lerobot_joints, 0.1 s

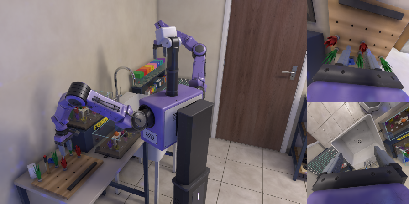R joints 160 37 39 68 77 145 137, 473 -347 538, 0 0 -100, 0 100 0, 94. L joints 152 44 -10 103 -32 -53 40, 450 459 123, 1 -1 -100, -40 91 -1, 44. Torso joints 786. Base. Camera -699 858 929, 66 -63 -41, -70 -72 -1
{"right_j1.pos": 160.0, "right_j2.pos": 36.8, "right_j3.pos": 38.9, "right_j4.pos": 67.7, "right_j5.pos": 77.4, "right_j6.pos": 145.4, "right_j7.pos": 136.7, "right_grip.pos": 100, "left_j1.pos": 151.7, "left_j2.pos": 43.6, "left_j3.pos": -9.9, "left_j4.pos": 102.8, "left_j5.pos": -31.9, "left_j6.pos": -52.7, "left_j7.pos": 40.0, "left_grip.pos": 47, "t1.pos": 785.7, "forward.pos": 0.0, "left.pos": 0.0, "turn_left.pos": 0.0}

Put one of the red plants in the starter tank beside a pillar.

{"right_j1.pos": 160.1, "right_j2.pos": 36.9, "right_j3.pos": 38.8, "right_j4.pos": 67.7, "right_j5.pos": 77.3, "right_j6.pos": 145.4, "right_j7.pos": 136.6, "right_grip.pos": 100, "left_j1.pos": 149.3, "left_j2.pos": 46.8, "left_j3.pos": -10.2, "left_j4.pos": 98.6, "left_j5.pos": -32.7, "left_j6.pos": -53.7, "left_j7.pos": 36.0, "left_grip.pos": 47, "t1.pos": 786.0, "forward.pos": 0.0, "left.pos": 0.0, "turn_left.pos": 0.0}
